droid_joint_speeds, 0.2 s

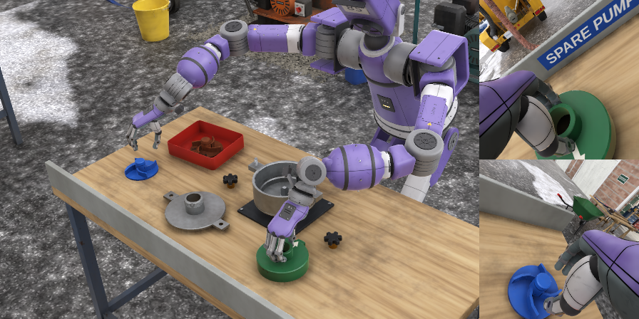R joints 124 65 -104 77 -127 52 -114, 637 -495 88, 12 -6 -99, 80 -58 14, 46, tips 15 16 124, 21 77 126, 4 77 126, -13 78 122. L joints 105 29 -74 72 48 -65 46, 697 143 53, 0 0 -100, -100 0 0, 48, tips 15 -15 124, 22 -79 125, 4 -78 126, -13 -71 121. Torso joints 357. Base. Camera 1634 1051 1200, -56 -62 -55, -70 71 -8

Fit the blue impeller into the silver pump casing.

[-0.03, -0.56, 0.09, -1.04, 0.75, 0.21, -0.64, 0.52, 0.000, 0.000, 0.000, 0.000, 0.000, 0.000, 0.000, 0.000, 0.000, 0.000, 0.000, 0.000, 0.00, 0.00, 0.00, 0.00, 0.00, 0.00, 0.00, 0.65, 0.000, 0.000, 0.000, 0.000, 0.000, 0.000, 0.000, 0.000, 0.000, 0.000, 0.000, 0.000, 0.000, 0.000, 0.000, 0.00]
